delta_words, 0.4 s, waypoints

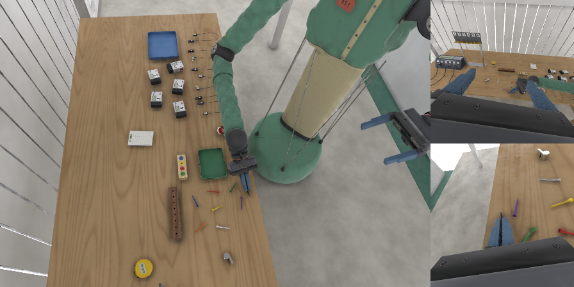R 199 1087 406, 26 66 -71, -93 -2 -36, 3. L 470 622 368, -92 35 -21, -15 18 97, 110. Camera 1116, 6 87 49, 100 -6 0

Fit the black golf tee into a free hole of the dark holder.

R left 47 up 48 near 14 tipaway 10 ccw 14 tipleft 18 close 3 L right 0 tipaway 0
